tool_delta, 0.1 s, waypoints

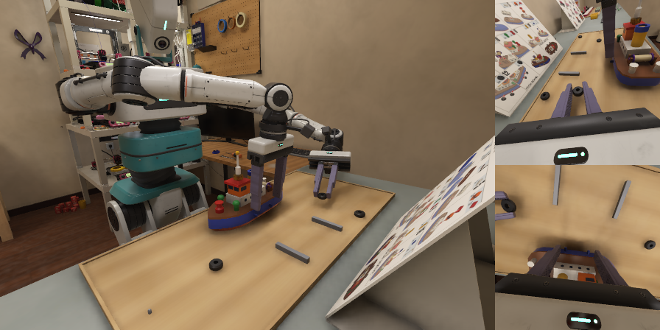R 43 270 588, -8 99 6, -65 -1 -76, 84. L 212 290 663, -38 45 -81, -89 5 44, 26. Base. Camera 1161, -1 29 96, 100 3 0

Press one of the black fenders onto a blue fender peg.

R503500527500500500500 L528558475502479539474 B500500500
